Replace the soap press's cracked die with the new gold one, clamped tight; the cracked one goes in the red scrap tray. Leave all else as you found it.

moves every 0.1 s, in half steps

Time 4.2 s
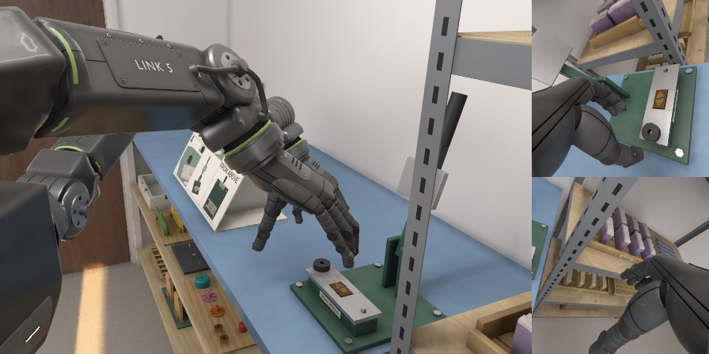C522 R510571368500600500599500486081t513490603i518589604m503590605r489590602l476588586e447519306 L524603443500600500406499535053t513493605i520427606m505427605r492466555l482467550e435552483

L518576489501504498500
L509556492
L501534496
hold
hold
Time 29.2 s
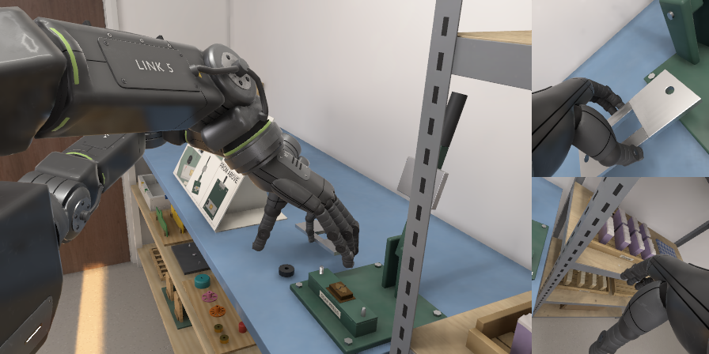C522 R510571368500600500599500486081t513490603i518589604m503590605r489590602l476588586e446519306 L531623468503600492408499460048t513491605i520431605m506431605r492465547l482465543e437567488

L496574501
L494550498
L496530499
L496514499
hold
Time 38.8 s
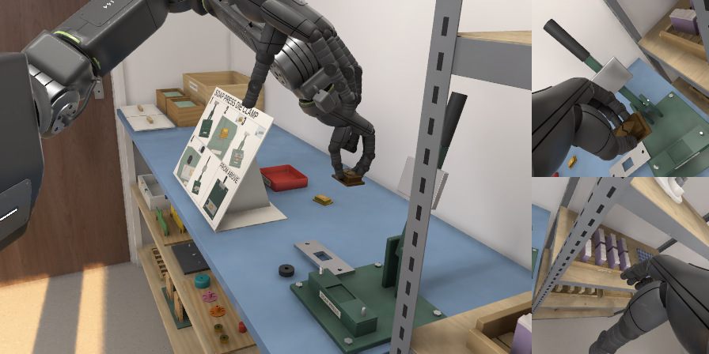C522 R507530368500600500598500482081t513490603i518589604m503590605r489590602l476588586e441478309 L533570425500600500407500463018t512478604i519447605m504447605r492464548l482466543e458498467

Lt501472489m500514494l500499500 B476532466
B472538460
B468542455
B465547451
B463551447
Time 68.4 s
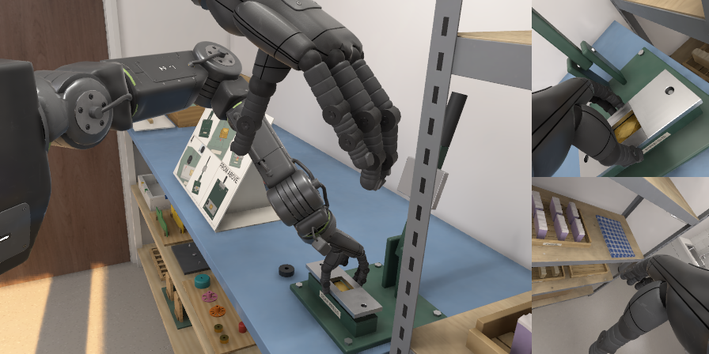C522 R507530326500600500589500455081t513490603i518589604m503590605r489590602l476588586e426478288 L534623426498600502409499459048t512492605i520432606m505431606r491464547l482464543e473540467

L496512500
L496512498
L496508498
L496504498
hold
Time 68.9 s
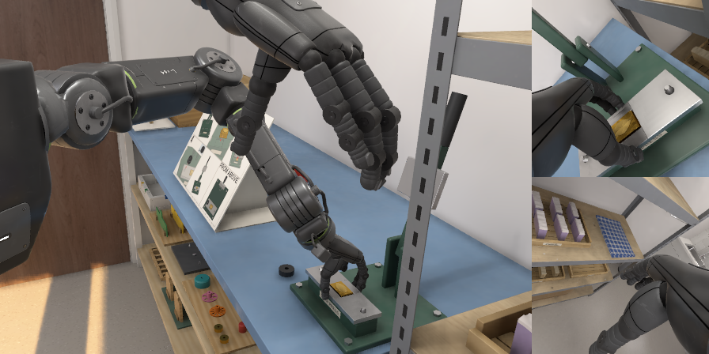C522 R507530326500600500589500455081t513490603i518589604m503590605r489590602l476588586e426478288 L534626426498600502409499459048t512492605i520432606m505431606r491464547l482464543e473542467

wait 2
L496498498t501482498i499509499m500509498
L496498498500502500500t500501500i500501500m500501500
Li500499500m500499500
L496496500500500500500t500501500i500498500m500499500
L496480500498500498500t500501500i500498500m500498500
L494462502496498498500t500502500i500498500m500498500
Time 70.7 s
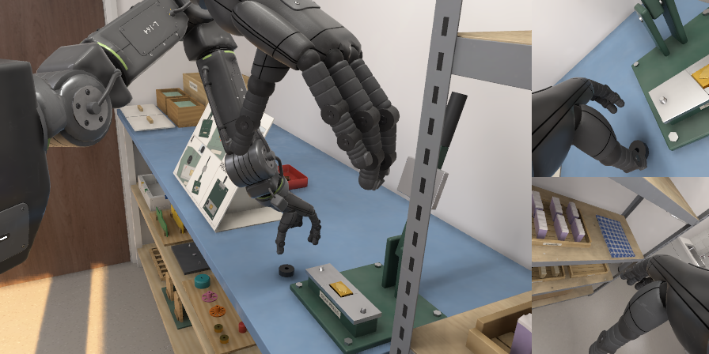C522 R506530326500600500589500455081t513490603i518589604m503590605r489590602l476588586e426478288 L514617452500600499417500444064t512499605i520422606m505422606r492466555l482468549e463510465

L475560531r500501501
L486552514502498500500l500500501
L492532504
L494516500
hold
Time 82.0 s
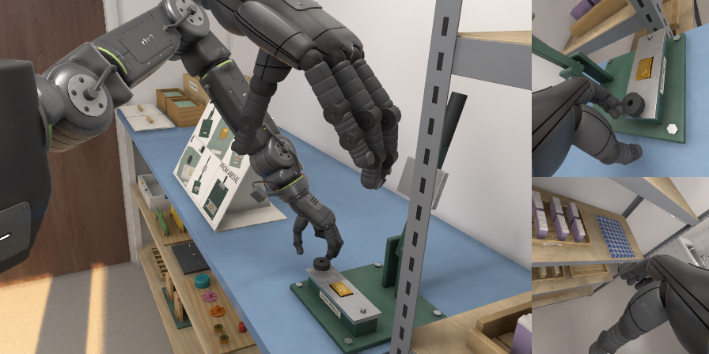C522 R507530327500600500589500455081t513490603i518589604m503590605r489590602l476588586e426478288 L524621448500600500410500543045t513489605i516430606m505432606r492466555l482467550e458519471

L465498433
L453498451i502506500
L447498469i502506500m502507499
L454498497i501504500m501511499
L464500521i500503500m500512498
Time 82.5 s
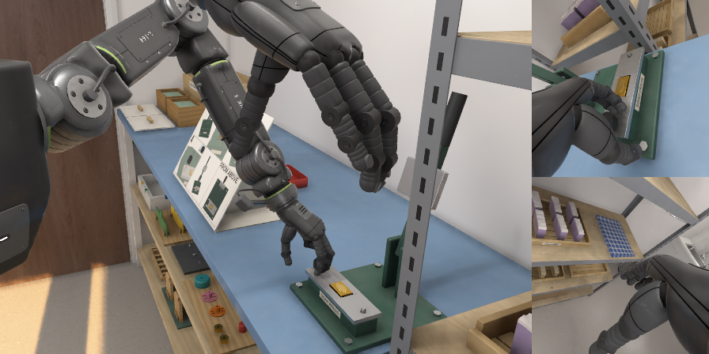C522 R506530326500600500589500455081t513490603i518589604m503590605r489590602l476588586e426478288 L517620439500600500410500544047t513489605i521431605m506429606r492466555l482467550e457517471

L483500540m500508499
L497500552m499505499
L515500556m499502500
L527502555m499498501
L537502541m499496501
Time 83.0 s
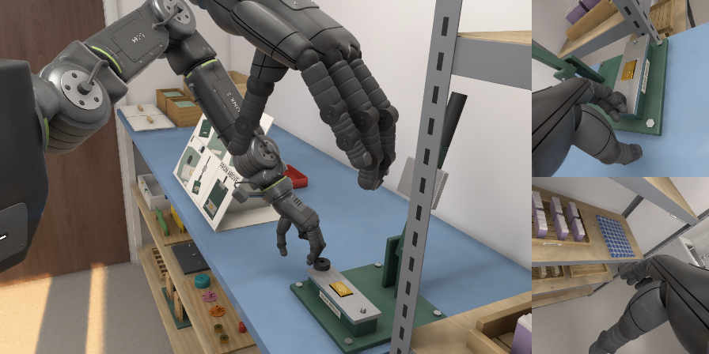C522 R506530326500600500589500455081t513490603i518589604m503590605r489590602l476588586e426478288 L516620448500600500410500544040t513489605i520435605m506438604r492466555l482467550e452519473

L541500525m499496501
L538500499i500495500m500496501
L529500475i500494500
L513498456i501493500
L499498440
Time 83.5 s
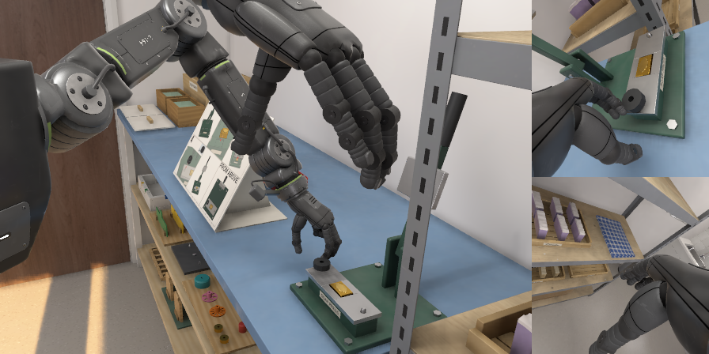C522 R507530327500600500589500455081t513490603i518589604m503590605r489590602l476588586e426478288 L523621449500600500410500543042t513489605i518436605m505433606r492466555l482467550e457519472

L481498434i502492501
L465498433e512488492
L453496451i503505501e498488496
L447498469i502506500m501507499e486490502
L452498497i501505500m501511499e474498509
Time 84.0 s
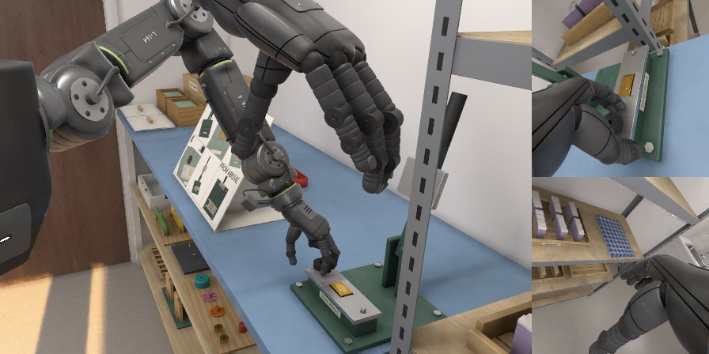C522 R507530325500600500589500455081t513490603i518589604m503590605r489590602l476588586e426478288 L519621439500600500410500543050t513489605i520429606m506425606r492466555l482467550e459517470

R496498504 L464500521i500503500m500512498e468504513
L481500540i499502500m500509498e464510515
L497500552
L515500556
L527502553m499498501
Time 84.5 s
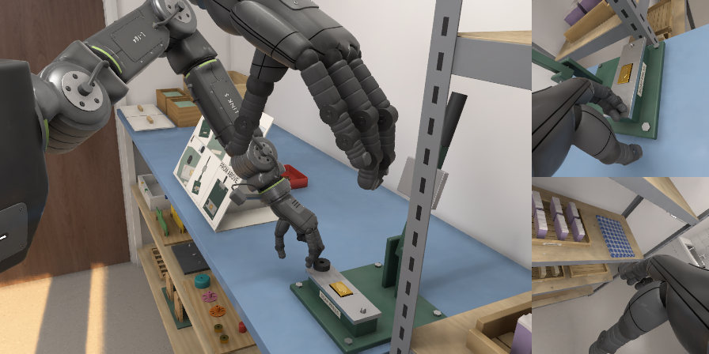C522 R506530326500600500589500455081t513490603i518589604m503590605r489590602l476588586e426478288 L515621446500600500410500544041t513489605i520432606m506439603r492466555l482467550e452518473

L537502539m499496501
L540500523m499496501
L538500499i500494500m500496501
L530498477
L513498456i501493500
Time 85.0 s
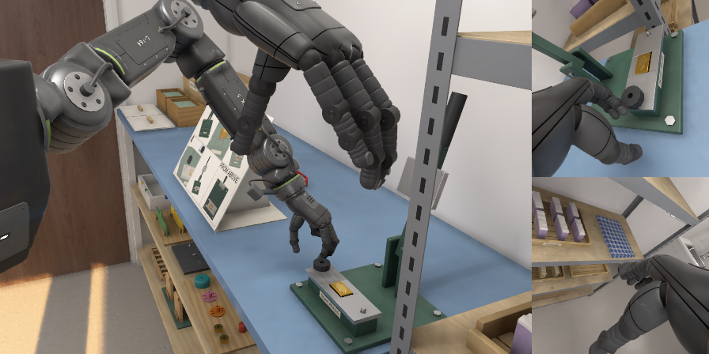C522 R507530326500600500589500455081t513490603i518589604m503590605r489590602l476588586e426478288 L522621451500600500410500543041t513489605i519437605m505433605r492466555l482467550e456520472

L503498442i502492500m500499500
L507500444i502492500
L517502452
L517500470i503503500
Li501504500
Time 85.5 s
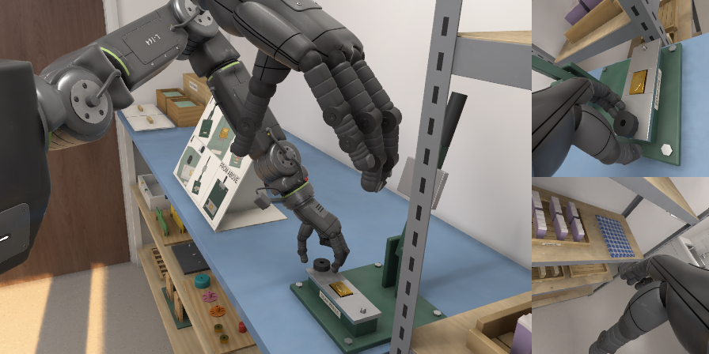C522 R506530325500600500589500455081t513490603i518589604m503590605r489590602l476588586e426478288 L526621442500600500410499543046t513489605i520427605m505432605r492466555l482467550e463519469

Li500505500
hold
hold
hold
hold
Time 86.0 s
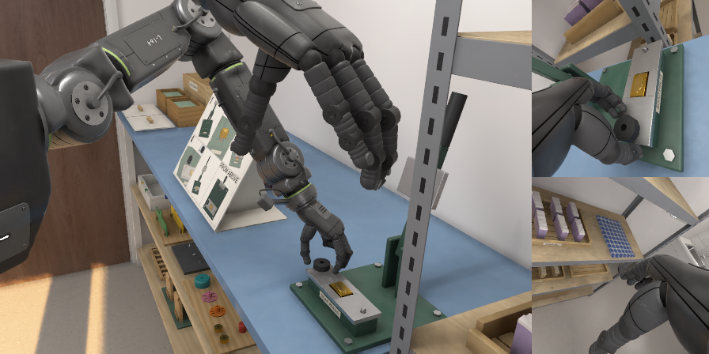C522 R507530326500600500589500455081t513490603i518589604m503590605r489590602l476588586e426478288 L526622441500600500410500544044t513489605i520432605m505432605r492466555l482467550e463519469

hold
L508496514
L515496528
L495496536
L469496531
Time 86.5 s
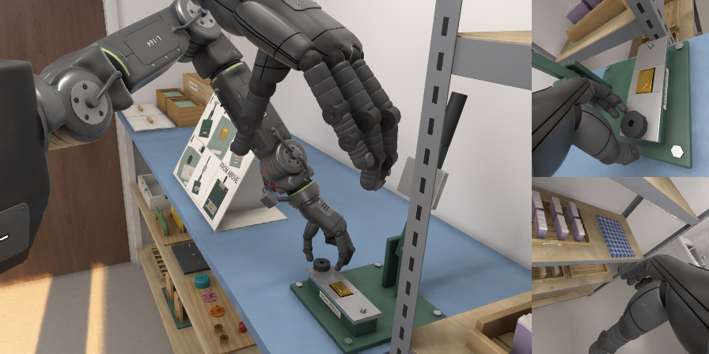C522 R507530326500600500589500455081t513490603i518589604m503590605r489590602l476588586e426478288 L528621444500600500410500544044t513489605i520432605m505432605r492466555l482467550e463520469

L454496505
L453498473
L449498453
L445498445i501509500
L469498447i500511500m501507499
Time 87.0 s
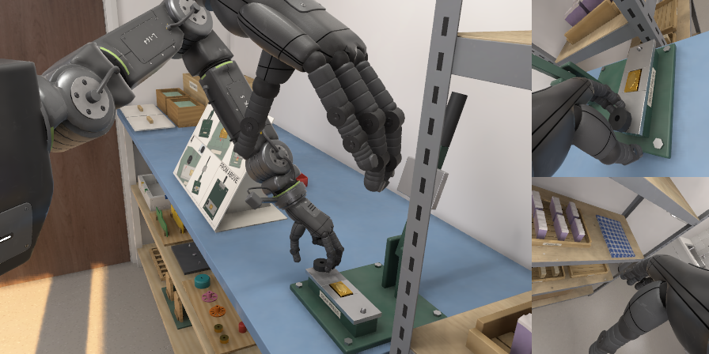C522 R507530326499600500589500455081t513490603i518589604m503590605r489590602l476588586e426478288 L521621441500600500410500543051t513489605i520429605m504421606r492466555l482467550e458517470

L507498462m501513499
L550498509i500501500m500513499
L569502553i500498500m500504500
L539502567m500499500
L495500556
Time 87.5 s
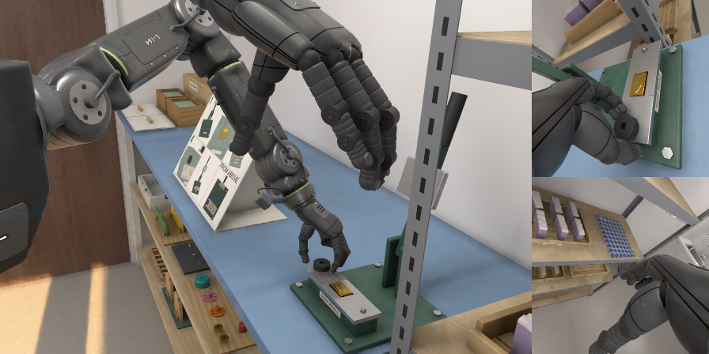C522 R507530326500600500589500455081t513490603i518589604m503590605r489590602l476588586e426478288 L527621443499600500410499544042t513489605i520433605m505434605r492466555l482467550e463519469

L464496515
L456494477
L447496453
L443498443i501509500
L467498445i501511501
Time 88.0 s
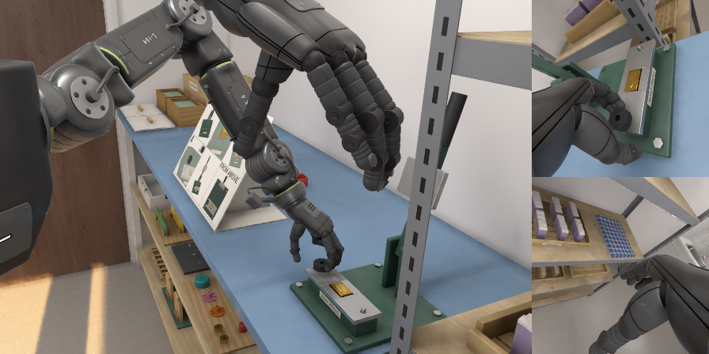C522 R507530326500600500589500455081t513490603i518589604m503590605r489590602l476588586e426478288 L521621441500600500410500543051t513489605i520429605m504421605r492466555l482467550e458518471

L507498462i500507500m502513500
L550498509i500501500m500513499
L571500553i500498500m500504500
L539502567m500499500
L495500556
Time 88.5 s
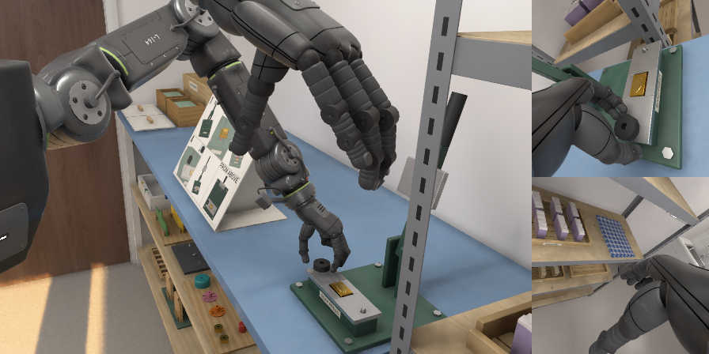C522 R507530326500600500589500455081t513490603i518589604m503590605r489590602l476588586e426478288 L527621443499600500410499544043t513489605i520433605m506434605r492466555l482467550e463519469

L464498515
L456494477
L447496453
L443498443i501508500
L467498445i500511500
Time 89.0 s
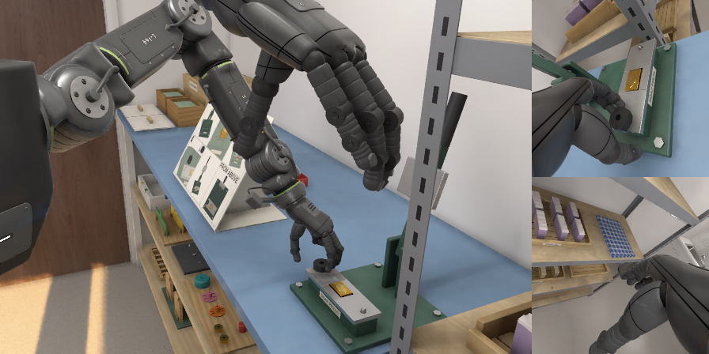C522 R507530326500600500589500455081t513490603i518589604m503590605r489590602l476588586e426478288 L521621442500600500410500543052t513489605i520427605m503421606r492466555l482467550e458518471

L505498458i499509499m502514499
L548498507i500502500m500513499
L569500551i500498500m500504499
L539502567m500499500
L495500556
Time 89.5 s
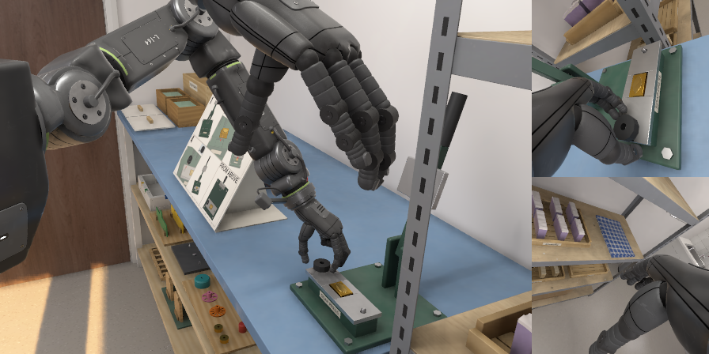C522 R507530326500600500589500455081t513490603i518589604m503590605r489590602l476588586e426478288 L527621443499600500410499544043t513489605i520433605m506434605r492466555l482467550e463519469

L464496517
L456494477m500499500
L447496453
L443498443i501509500
L467498441i501513500
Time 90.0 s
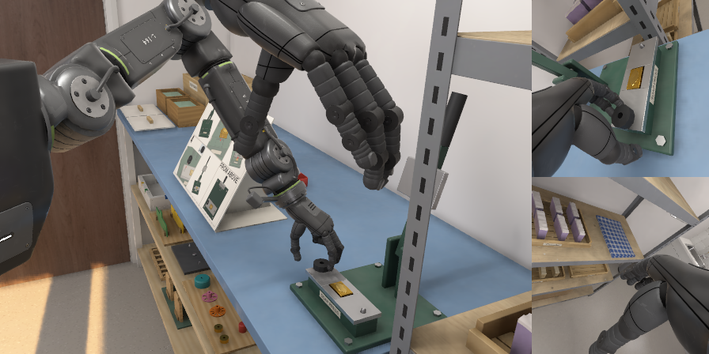C522 R507530327500600500589500455081t513490603i518589604m503590605r489590602l476588586e426478288 L521621443501600501409500542053t513489605i519423605m501423606r492466555l482467550e458518471

L499498448i501514500m504511499
L534498489i501504500m502516499
L553502525i500498501m501506500
L545506535i500497500m501500500
L527504525m500498500
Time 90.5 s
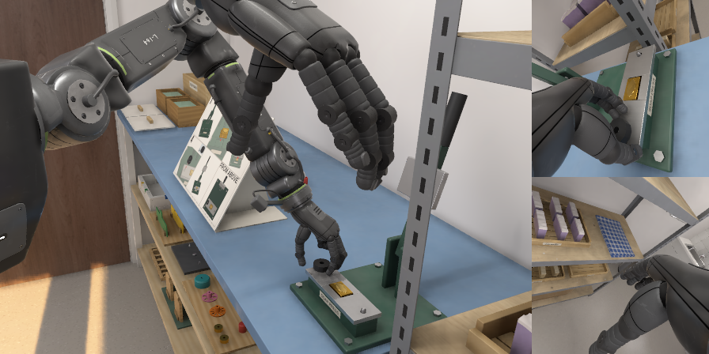C522 R506530326500600500589500455081t513490603i518589604m503590605r489590602l476588586e426478288 L525621440499600500410500544042t513489605i520434606m506435605r492466555l482467550e463519469

Li500499500
hold
Lm500499500
hold
L498498500500496500500t500497500i500503500m500502500
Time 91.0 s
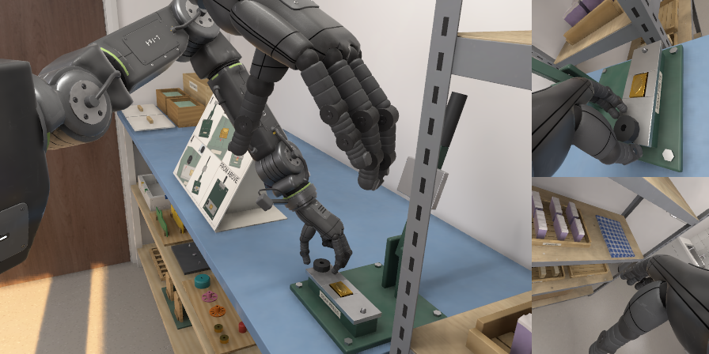C522 R506530326500600500589500455081t513490603i518589604m503590605r489590602l476588586e426478288 L526621441500600500410500544044t513489605i520433606m506432605r492466555l482467550e463519469

L500500500500474500500t500495500i500505500m500505500e506494496
L498498500500446500500i500505500
L498496498500414498500t500495500i500506500m500505500
L496496498500392498500t500496500i500506500m500504501e522502490
L496498498500378500500t500496500i500506500m500504501
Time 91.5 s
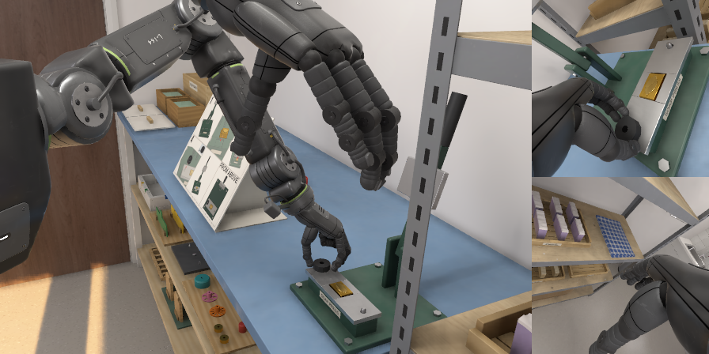C522 R507530326500600500589500455081t513490603i518589604m503590605r489590602l476588586e426478288 L527621441500600499400500507032t512484605i520440606m506439605r492466555l482467550e465518468

L496500500502372500500t500501500i500506500m500505500
L494500500502378502500t501500500i500506500m500506500
L492500500502392502500i500506500m500506500
L492500500502424502500i500501500m500506500
Lt501486497i498507497m499506497l500500499
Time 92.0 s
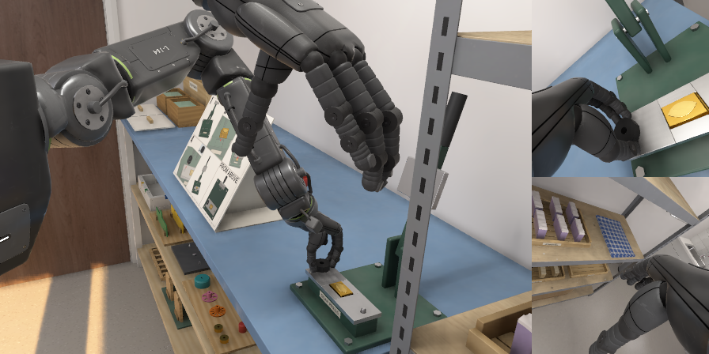C522 R507530326500600500589500455081t513490603i518589604m503590605r489590602l476588586e426478288 L527621441500600499423500436027t512485605i521446606m506444607r492466555l482467550e469527468

Lt502474492i497513495m499512494r500500497l500500498
Lt504465487i497518493m499517491l501500498
Lt504467488l501500498
Li497519493r500500498l501500498
Lt504469488r500500498
Lm498518491r500500498l500500498
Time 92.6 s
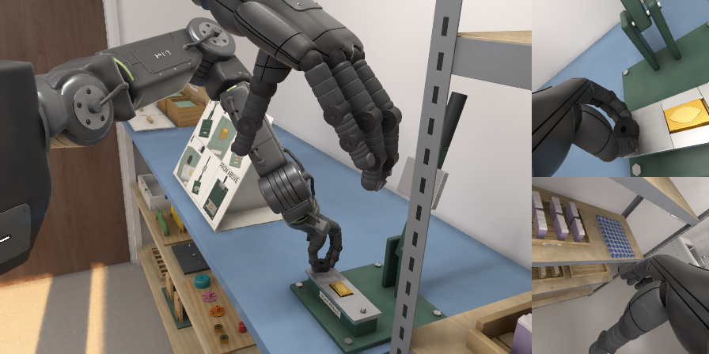C522 R507530326500600500589500455081t513490603i518589604m503590605r489590602l476588586e426478288 L527622441500600500428500430023t513481604i521447606m507444606r492466551l483467547e470530468

hold
L494498500500500500500r500500498l500500498
L494498500500502500500
L494498500500520500500
L494498500500542500500r500499498l500499499
L494498500500568500500
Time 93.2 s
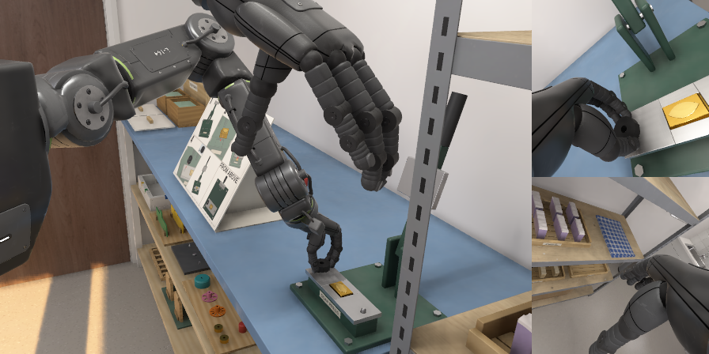C522 R507530326500600500589500455081t513490603i518589604m503590605r489590602l476588586e426478288 L527622442500600500421500439023t515481604i521446606m507445605r492466548l482466544e469528468

L496498498500586500500
L496498498500598500500t500468487m498516492r500499499l500499499
L494498496500604502500
L494496496500608502500t494468487i497519492m499513494
L494496496500608502500t491469488r499499500
